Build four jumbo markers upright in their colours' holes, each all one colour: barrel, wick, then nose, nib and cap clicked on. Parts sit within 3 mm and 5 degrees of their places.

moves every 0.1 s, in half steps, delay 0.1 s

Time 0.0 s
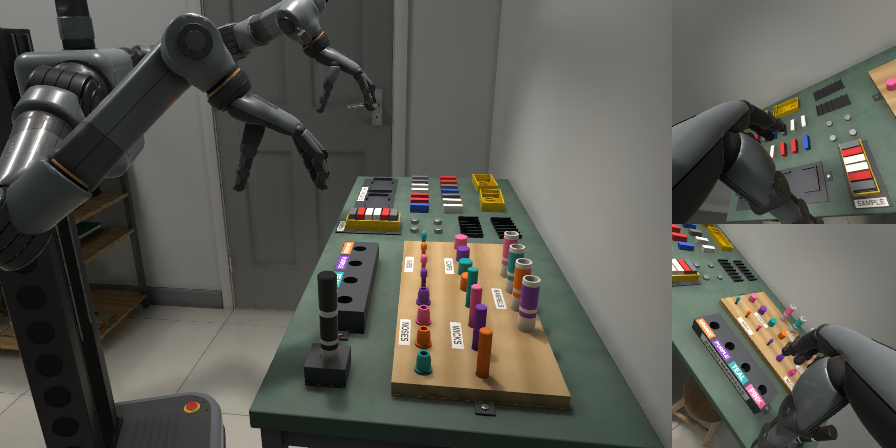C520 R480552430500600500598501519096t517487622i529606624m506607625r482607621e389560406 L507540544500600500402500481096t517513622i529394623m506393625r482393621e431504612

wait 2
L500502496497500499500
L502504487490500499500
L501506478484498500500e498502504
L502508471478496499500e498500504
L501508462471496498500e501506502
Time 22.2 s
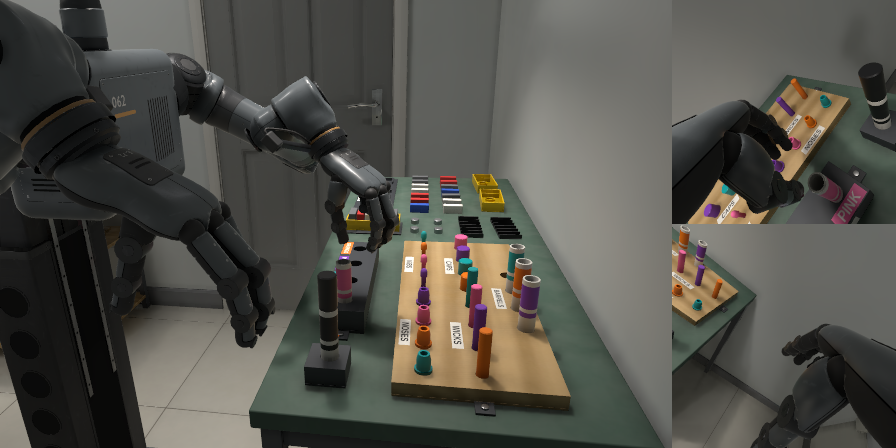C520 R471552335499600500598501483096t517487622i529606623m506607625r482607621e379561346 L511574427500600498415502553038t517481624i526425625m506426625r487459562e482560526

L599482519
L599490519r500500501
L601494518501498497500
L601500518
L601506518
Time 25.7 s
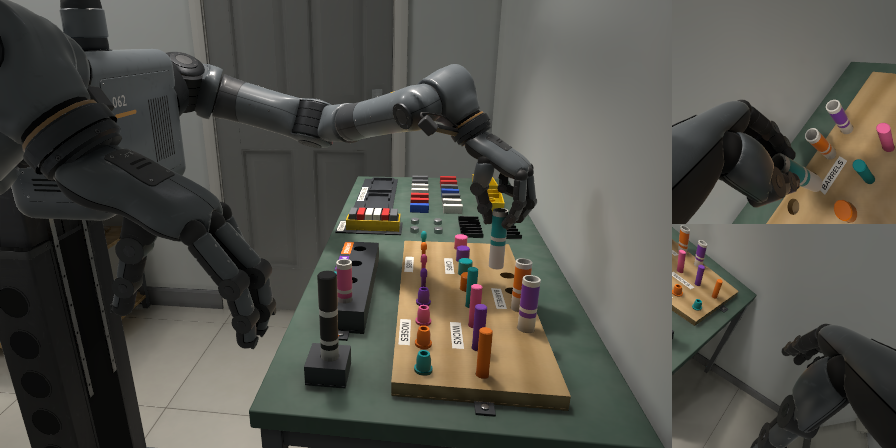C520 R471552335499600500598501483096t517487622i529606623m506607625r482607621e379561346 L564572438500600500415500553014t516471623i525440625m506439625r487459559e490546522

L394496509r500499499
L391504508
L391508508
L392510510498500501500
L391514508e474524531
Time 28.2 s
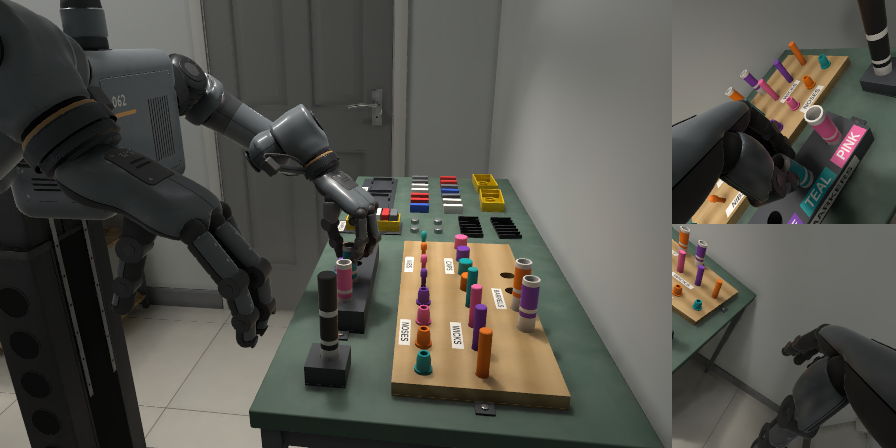C520 R471552335499600500598501483096t517487622i529606623m506607625r482607621e379560346 L506587442500600501415500553014t517470623i525440625m506439625r486457556e473566542

hold
Lt502486496i499508497m500507497
L501498502t501500500i500501500m500501500
L501494502t500501500i500499500m500499500
L500490500t500501500i500498500m500498500
L499476498t500501500i500498500m500498500
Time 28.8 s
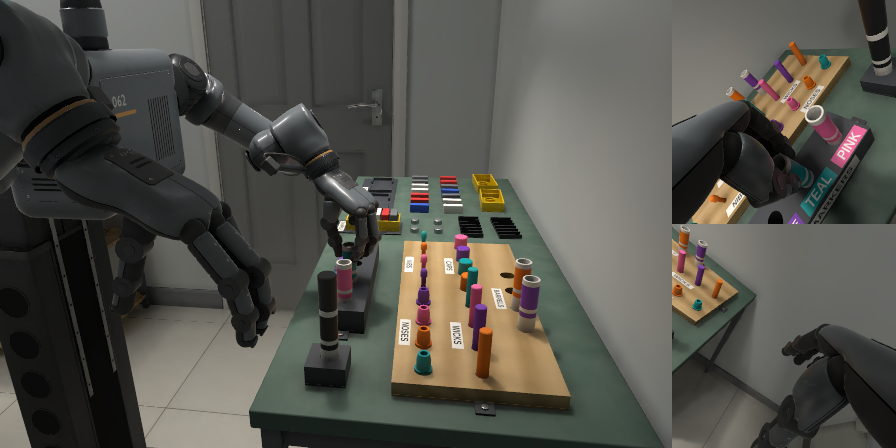C520 R471552335499600500598501483096t517487622i529606623m506607625r482607621e379560346 L506587442500600501415500553018t517473624i525439625m506439625r486457556e473566542

L502460499t500502500i500498500m500497500
L512446493t500507500i501490500m500491500r500502504e524476486
L527436487t500509500i501488500m500489500r500503506
L551440472t500505500r500502508
L574450459498500501500
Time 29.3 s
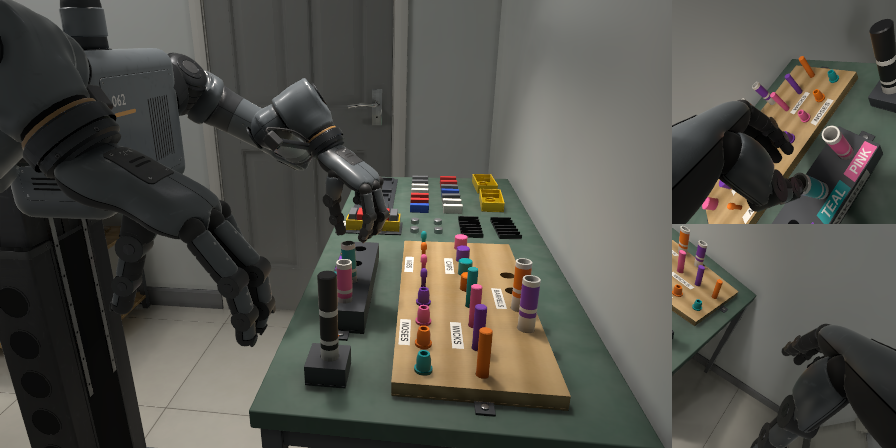C520 R471552335499600500598501483096t517487622i529606623m506607625r482607621e378560346 L510573440500600501415500553037t517480624i526427625m506428625r487460561e480559535

L587466454r500500504
L592478451
L595488452r500500502
L593498453
L592506451
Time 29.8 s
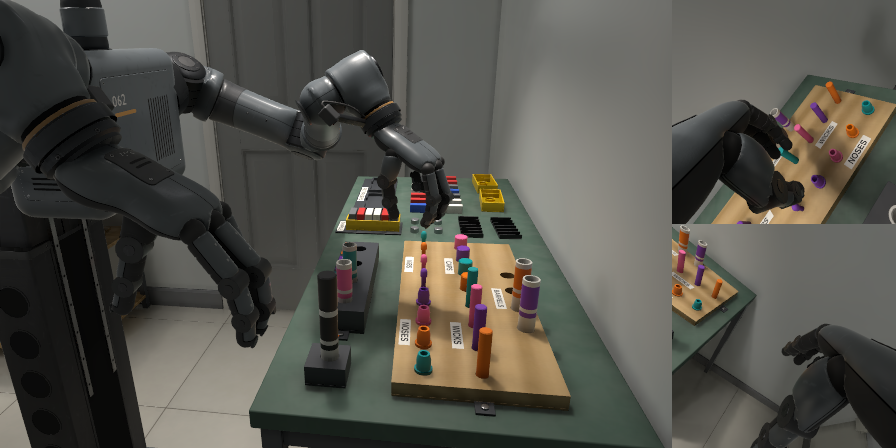C520 R471552335499600500598501482096t517487622i529606623m506607625r482607621e378560346 L532566428499600501415499553039t517481624i526425625m506425625r487460566e487552522

L594512450
L595518452
L593526453
L585536455
L575544461
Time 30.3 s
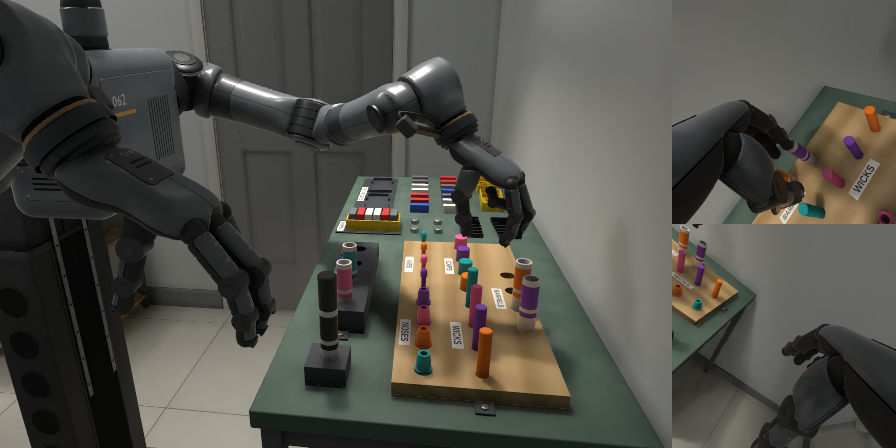C520 R471552335499600500598501483096t517487622i529606623m506607625r482607621e378560346 L557570414498600501415498553039t517481624i526425625m506425625r487460567e490543503

L552544474
L530540487
L511526496
L503510501
hold
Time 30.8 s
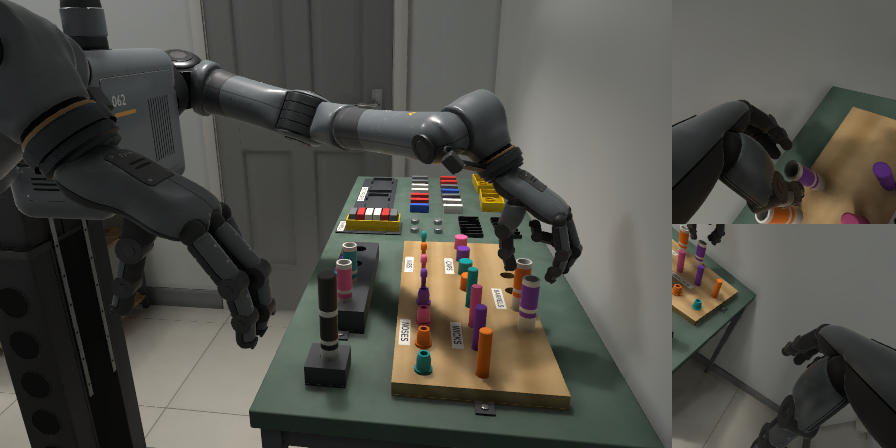C520 R471552335499600500598501483096t517487622i529606623m506607625r482607621e378560346 L569580408499600501415499553039t517481624i526425625m506425625r487460567e487538487

hold
hold
hold
hold
hold
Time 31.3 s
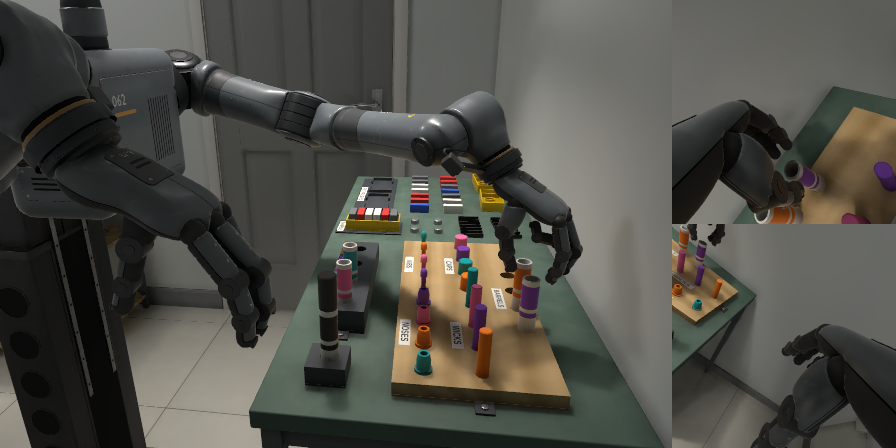C520 R471552335499600500598501483096t517487622i529606623m506607625r482607621e378560346 L569580408500600500415500553039t517481624i526425625m506425625r487460567e487538487

hold
hold
hold
L500518500t500499500i500503500m500502500
L500536500t500495500i499506499m500506499
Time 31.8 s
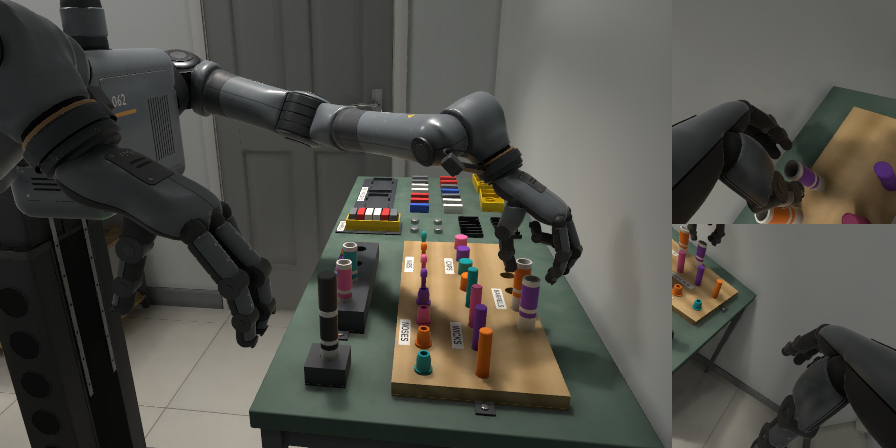C520 R471552335499600500598501483096t517487622i529606623m506607625r482607621e378560346 L569580408500600500415500553039t517481624i526425625m506425625r487460567e487538487

L500534500i499507500
L502524499t500496500i499506500m500505500
L500514500t500496500i500505500m500504500
Lt500496500i499506500m500505500
Lt500496500i499506500m500505500
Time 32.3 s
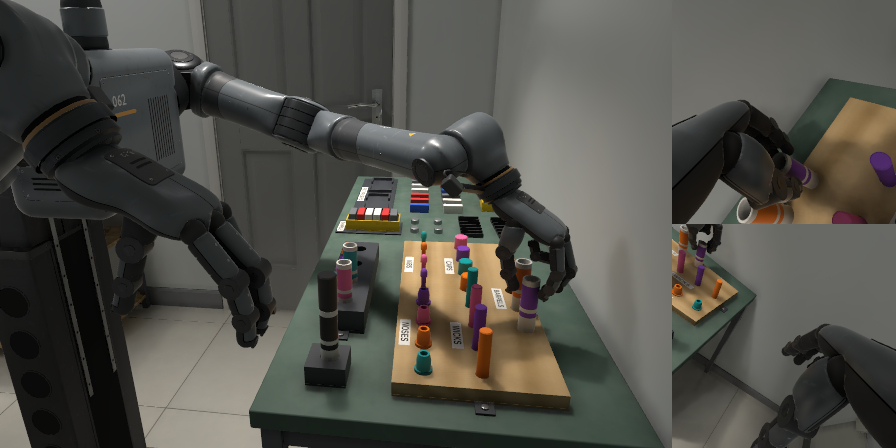C520 R471552335499600500598501483096t517487622i529606623m506607625r482607621e378560346 L569588408500600500415499553026t517475624i525434625m506433625r487460567e486541486

Lt500496500i499506500m500505500
Lt500496500i499507500m500505500
L500498500t500499500i500502499m500501500
L500490500t501488497i500506497m500504498r500500499
L500478500t502477493i499510496m500508496r500500497
